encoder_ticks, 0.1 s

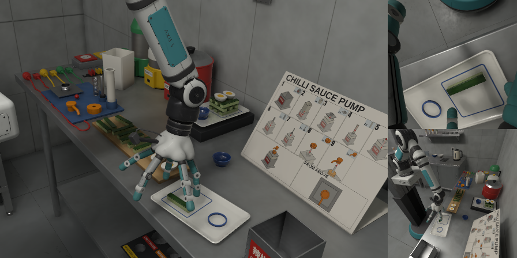R joints 26 49 106 -14 42 -19, 435 -223 79, -31 -3 -95, 95 9 -31, 158, tips 0 -90 147, 112 -37 129, 53 72 147, -53 72 147, -112 -37 129. Torso joints 815. Camera -75 -787 672, 64 60 -48, 70 -71 5
2338,2601,3252,1894,2528,1827,158,0,-90,147,112,-37,129,53,72,147,-53,72,147,-112,-37,129,815

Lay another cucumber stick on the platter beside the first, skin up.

2282,2581,3260,1870,2532,1783,158,0,-90,147,113,-37,129,53,72,146,-53,72,146,-112,-36,130,815
